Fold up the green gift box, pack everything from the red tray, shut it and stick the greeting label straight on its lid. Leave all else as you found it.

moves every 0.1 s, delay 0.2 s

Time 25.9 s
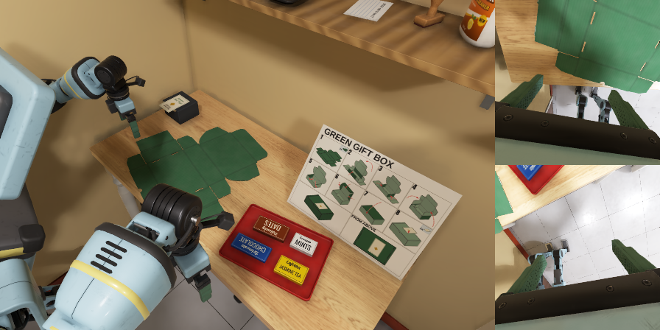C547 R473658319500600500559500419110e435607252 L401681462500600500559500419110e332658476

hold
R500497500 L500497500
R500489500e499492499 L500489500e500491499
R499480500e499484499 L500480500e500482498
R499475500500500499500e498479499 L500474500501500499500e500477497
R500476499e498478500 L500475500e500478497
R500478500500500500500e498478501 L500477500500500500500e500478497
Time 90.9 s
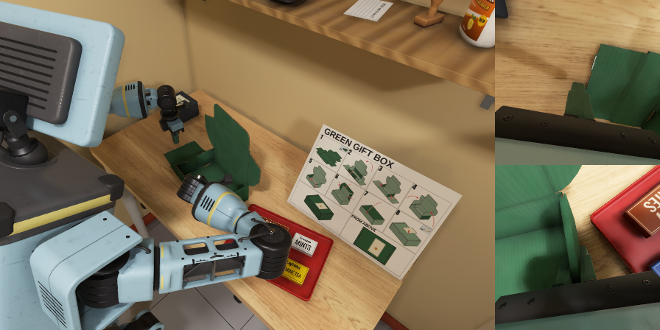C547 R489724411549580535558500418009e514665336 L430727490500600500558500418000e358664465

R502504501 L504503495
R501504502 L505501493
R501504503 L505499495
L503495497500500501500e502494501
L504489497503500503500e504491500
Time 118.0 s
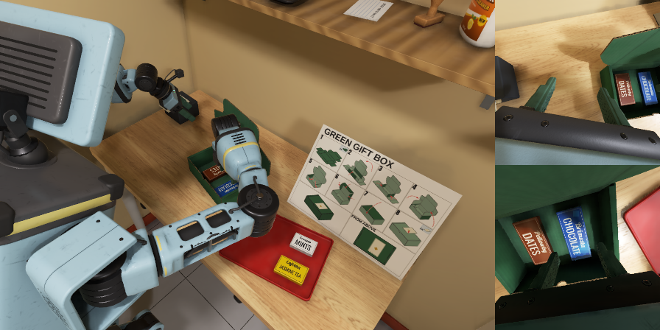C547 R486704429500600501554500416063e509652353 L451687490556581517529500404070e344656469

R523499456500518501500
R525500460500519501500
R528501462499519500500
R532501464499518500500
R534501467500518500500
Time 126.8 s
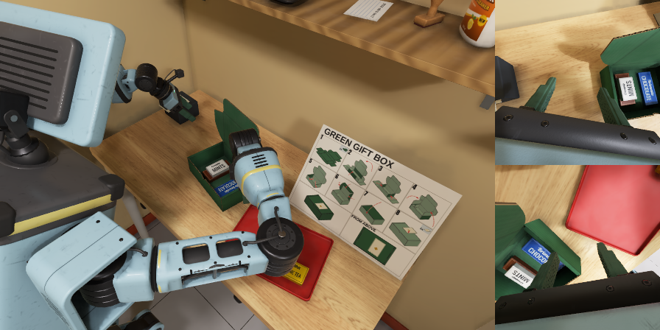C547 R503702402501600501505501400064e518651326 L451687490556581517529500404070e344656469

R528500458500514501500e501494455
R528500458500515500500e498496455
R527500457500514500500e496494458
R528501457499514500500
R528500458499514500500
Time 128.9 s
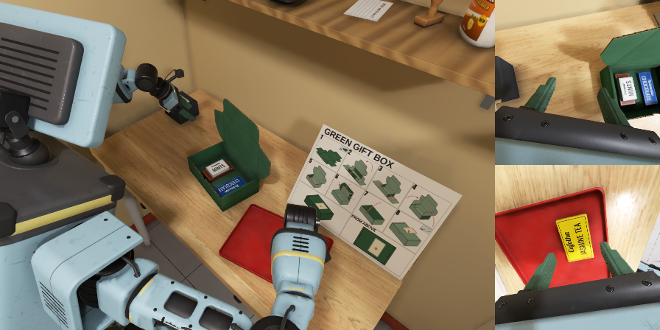C547 R533720354500600500451500413074e512649281 L451687490556581517529500404070e344656470

R500511500
hold
hold
R500499500500500500464
hold
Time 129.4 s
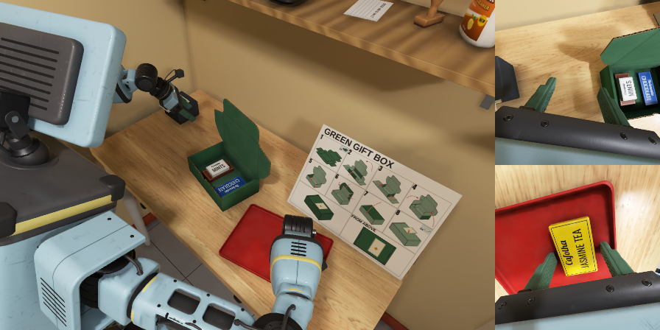C547 R532726353500600500451500413074e512651282 L451687490556581517529500404070e344656470

hold
hold
R500498500
R500488500
R500478500
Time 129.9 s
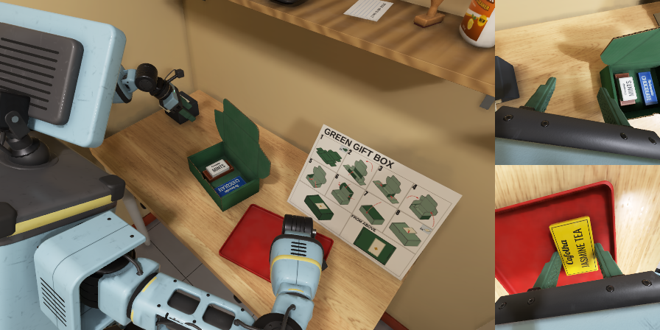C547 R532726353500600500451500413055e512651282 L451687490556581517529500404070e344656470

R500483500
hold
hold
hold
R500478500
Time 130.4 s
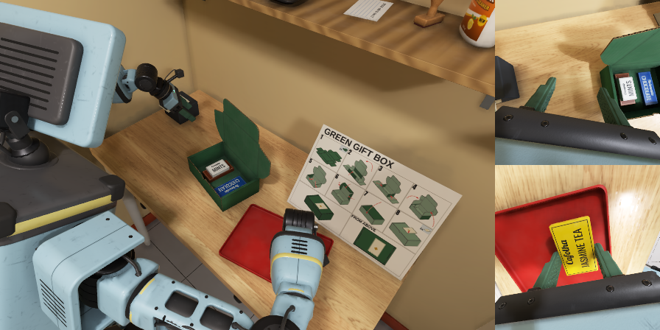C547 R533720353500600500451500413055e512649281 L451687490556581517529500404070e344656470

R498458502500499500500
R492456512500494500500e503491506
R485467524499490500500e508495519
R478482535499486500500e511500529
R474495540500483500500
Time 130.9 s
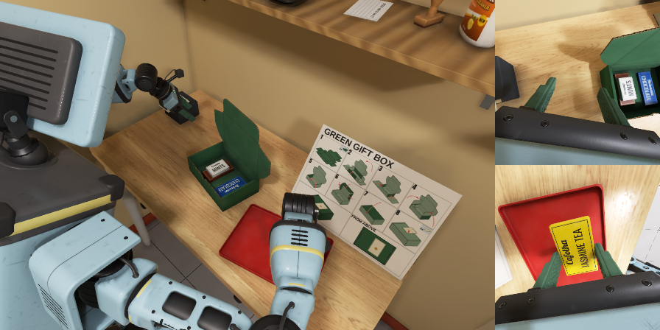C547 R529703359500600500458500409055e513646283 L451687490557581517529500404070e344656469

R473498543500482500500
R473500543500482500500
R473500543500482500500
R473500543501482500500
R473500542501482500500e502501543
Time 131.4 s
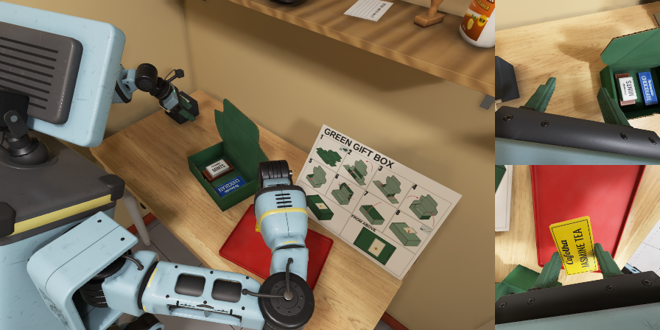C547 R515702382500600500490500400055e519650305 L451687490556581517529500404070e344656469

R473500542500482500500
R473499543500482500500
R473500543500483500500
R473500542500483500500
R473500543501482500500
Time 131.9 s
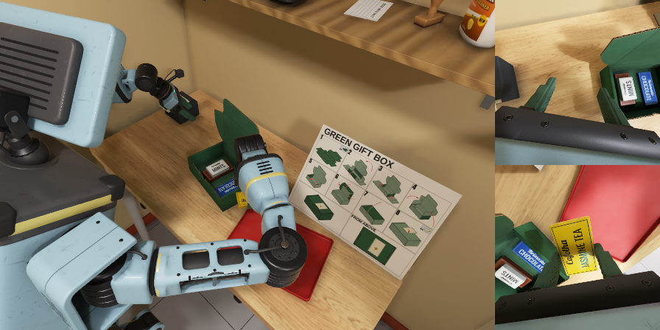C547 R501702405500600500523500403055e518651330 L451687490556581517529500404070e344656470

R473500543501482500500e485498544
R474502542501483500500e482497544
R479513537500485500500
R486528529500488500500
R495541517
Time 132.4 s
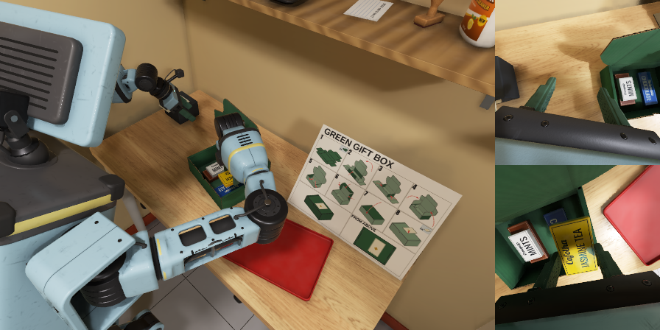C547 R487704427500600500553500415055e509652354 L451687490556581517529500404070e344656469

R502545508
R504536502501500500500
R502521500501500499515
R500509500500500499512
R500503500500500500500
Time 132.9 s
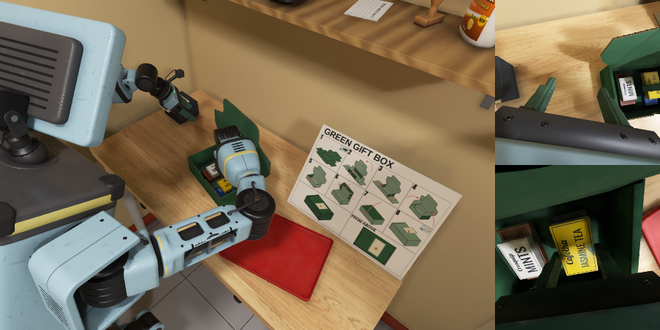C547 R486723432500600500558500418056e505661358 L451687490556581517529500404070e344656469

hold
hold
hold
R498479499e503487499
R496458497e506477498
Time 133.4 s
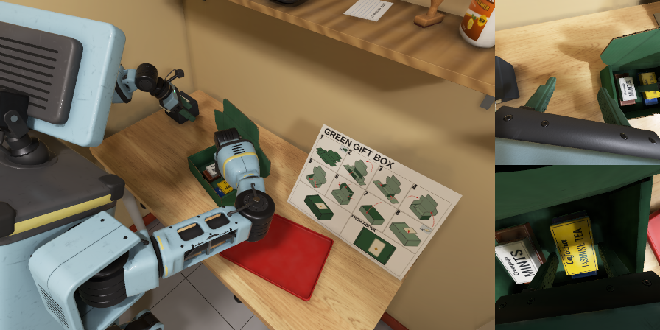C547 R486723432500600500558500418067e505661358 L451687490556581517529500404070e344656469

R495449497
R495455496
R497471498
R499490499
hold
